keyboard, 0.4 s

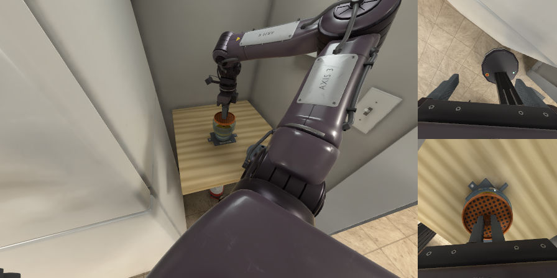R 76 378 543, 0 100 0, 41 0 91, 12. L -304 260 -46, 0 100 0, 72 0 70, 110. Base. Head -54 45. Camera 529, 0 70 71, 100 0 0

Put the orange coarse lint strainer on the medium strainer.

R> f5 s1 x12
